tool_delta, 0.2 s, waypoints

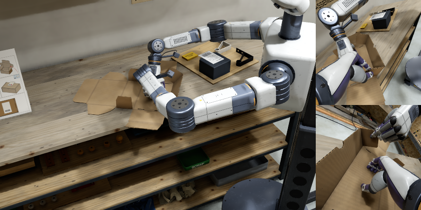R -45 1103 1541, 0 100 3, -20 3 -98, 54, tips 15 13 125, 21 84 125, 3 80 125, -12 81 122, -27 83 109. L -7 1041 1410, 24 97 -4, -13 -1 -99, 0, tips 16 -37 124, 17 -50 125, 6 -45 63, -10 -43 56, -22 -42 50. Base. Camera 1121, -2 61 79, 100 3 0

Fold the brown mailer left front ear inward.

R501498516504501500504t500500500i501505501m500502502r500500500 L474499499499505500501t501481493i504518492m500500500r500500500l501500500
